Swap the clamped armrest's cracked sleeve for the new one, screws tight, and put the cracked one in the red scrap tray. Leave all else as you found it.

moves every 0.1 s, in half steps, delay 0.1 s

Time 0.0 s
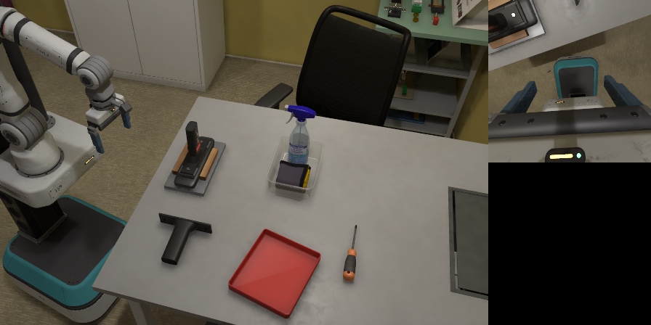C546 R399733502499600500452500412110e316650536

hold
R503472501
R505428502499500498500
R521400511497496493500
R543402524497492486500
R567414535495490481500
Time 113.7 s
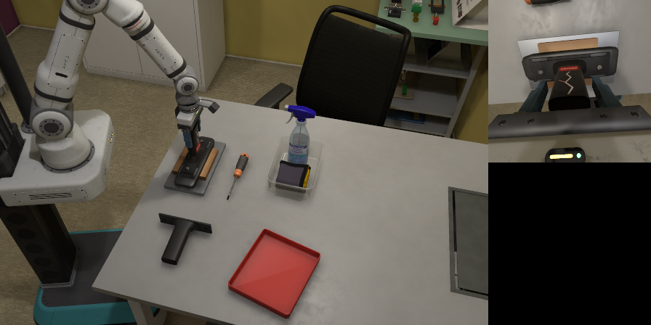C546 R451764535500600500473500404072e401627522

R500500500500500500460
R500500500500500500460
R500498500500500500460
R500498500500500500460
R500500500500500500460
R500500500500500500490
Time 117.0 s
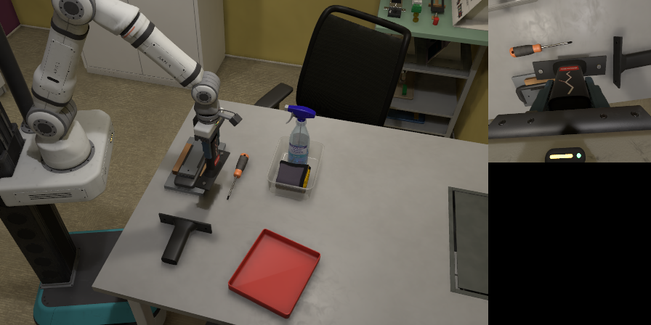C546 R471747501500600501465501407049e401627506

R559504401498506501500
R559506403
R557508403499504498500
R557510403499504498500
R557514401499506498500
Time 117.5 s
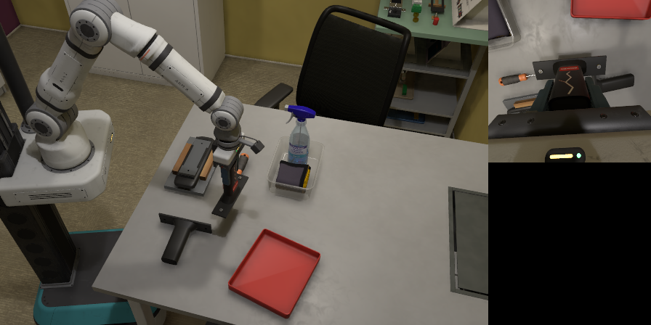C546 R486748476500600500461500408049e413635495

R557516401
R557518403500504500500
R556522406500506500500
R556528406498506501500
R553534409497506499500
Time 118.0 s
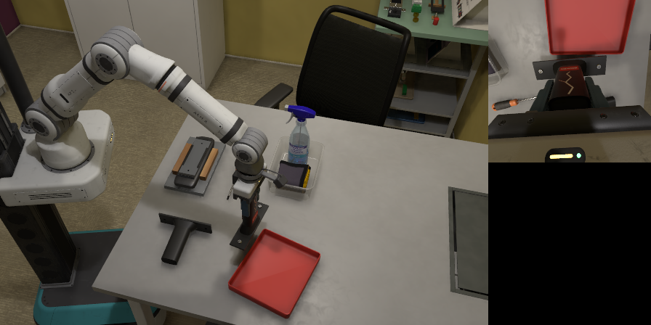C546 R500752451499600501457501410049e425649482

R550548417499508498500
R540560431499510498500
R525544458
R510518486
hold
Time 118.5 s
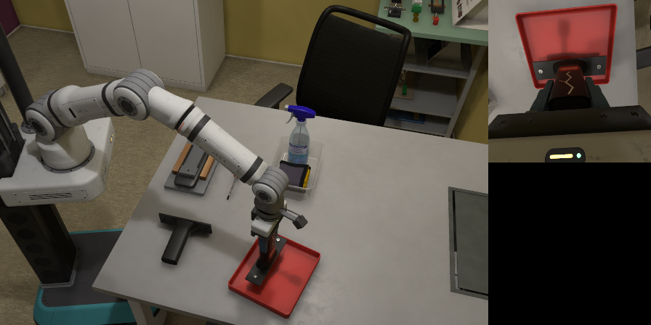C546 R511764432499600500451500413049e434668470

hold
R500498500
R499512503
R499538503
R499552503
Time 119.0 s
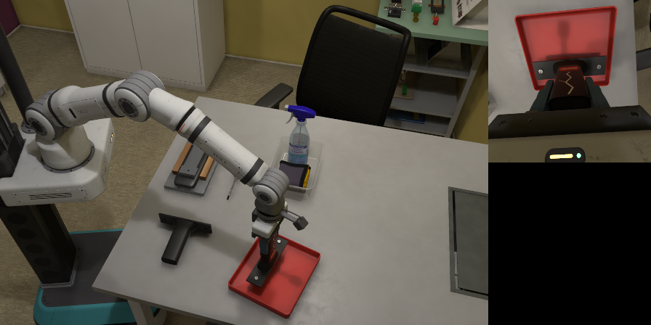C546 R511765432500600500451500413049e435669470

R499544503
R499526503
R498518501
R500514500
R500510500
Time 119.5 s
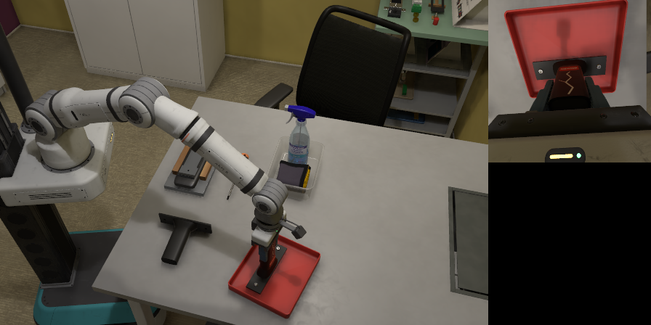C546 R511775432500600500451500413049e437673469

R500506500
hold
R500504500500500500521
hold
hold
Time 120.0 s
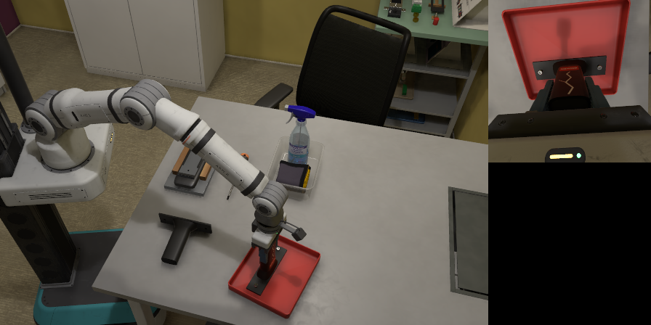C546 R511776432500600500451500413050e437674469

hold
hold
hold
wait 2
R500468500
R500438500
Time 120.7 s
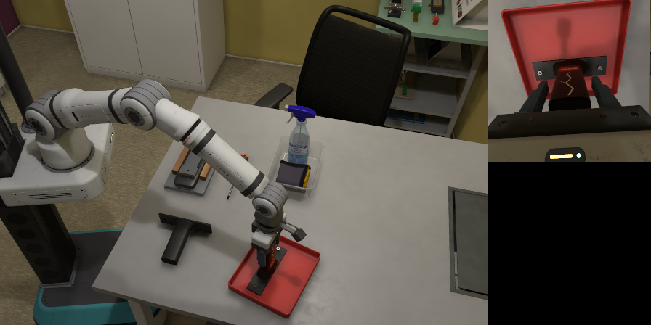C546 R511777432500600500451500413070e437674469

R500418500
R494424500502494499503
R478432504513466495500
R452442510524434491500
R419460512528418485500
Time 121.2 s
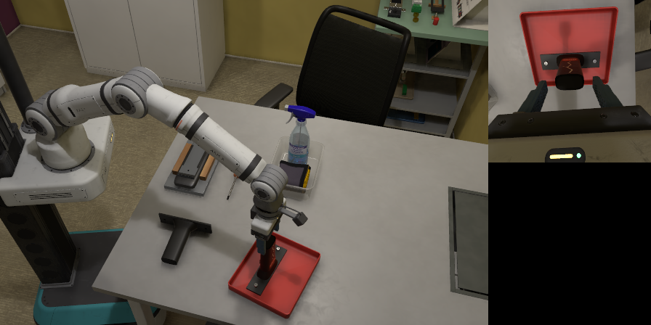C546 R509760433501600503459503409073e432665470

R394482514527418481500
R380502518524426478500
R379514518521434477500
R380524518519440478500
R382530517517442477500
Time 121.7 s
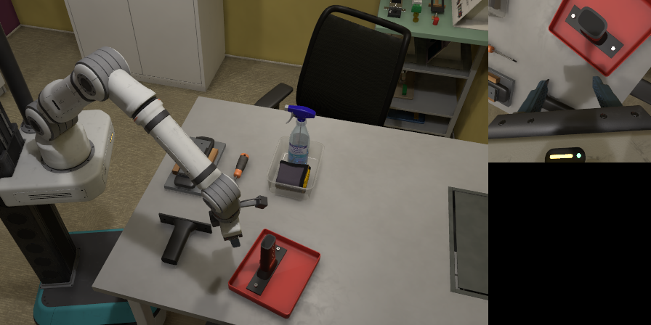C546 R484756437508596528526525407073e416649466

R385538518515444473500
R387544519516444470500
R393552522515440466500
R398560524516436462500
R417568529518432452500
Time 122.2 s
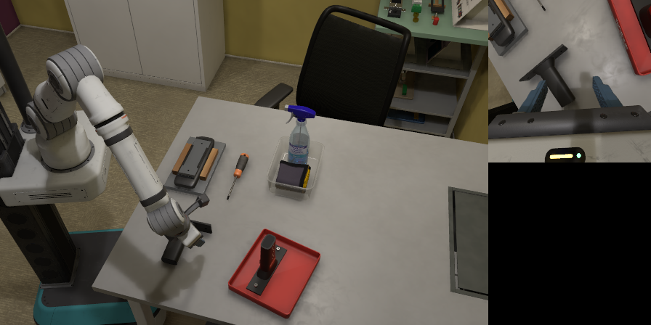C546 R455766442513588547573523436073e405645459

R440570529519434448500
R469550520512456463500
hold
hold
hold
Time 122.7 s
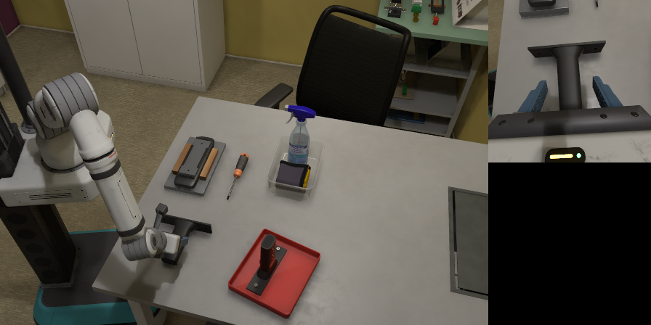C546 R442779448517576562597500474073e403654448

hold
hold
R501528508
R503558518500502500500
R503576525
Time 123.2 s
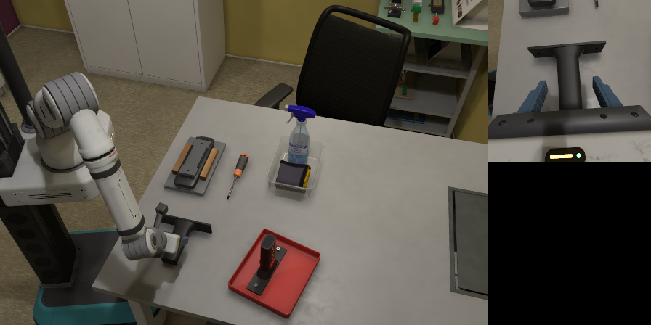C546 R442780448517577562597500474073e404654448

R503570525500504500500
R503552518
R502530510
hold
hold
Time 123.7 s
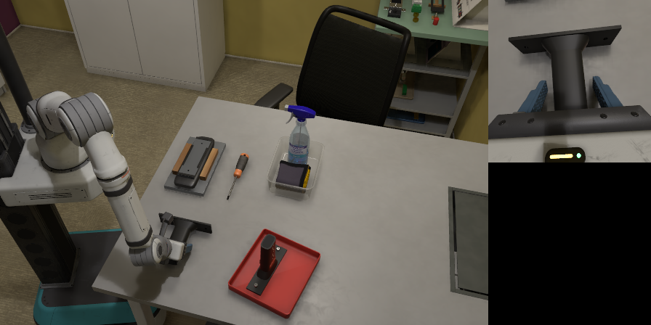C546 R443795453518576562596500472073e410664444

R500500500
R500500500500500500460
R500500500500500500460
R500498500500500500460
hold
R500500500500500500460
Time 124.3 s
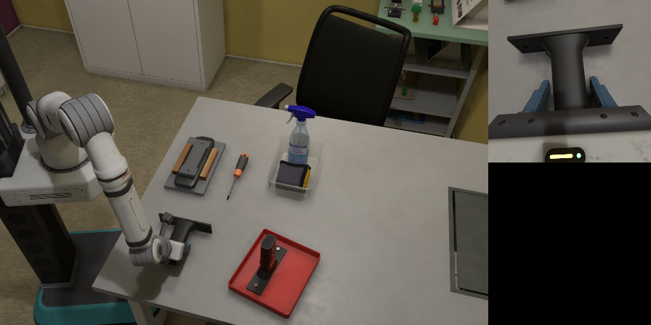C546 R443796453518576562596500472059e410664444

R500500500500500500460
R500500500500500500490
R500500500500500500490
R500500500500500500490
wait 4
R500494500
R500482500500504506500
R500452506508524533500
